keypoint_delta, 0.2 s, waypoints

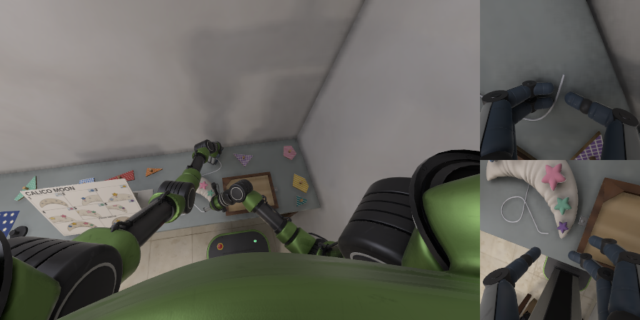R -115 834 206, -27 95 16, 84 15 52, 57, tips 0 -39 145, 12 51 146, -12 20 146. L -145 958 518, -1 100 1, 50 0 86, 14, tips 0 15 127, 12 -17 130, -12 -16 130. Base. Head -8 62. Camera 956, 0 88 47, 100 0 0

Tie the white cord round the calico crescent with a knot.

R500500501499500500499500500t500500501i500500500m500501501 L499509497497500494503499504t500499503i500504501m500504501 B500500500
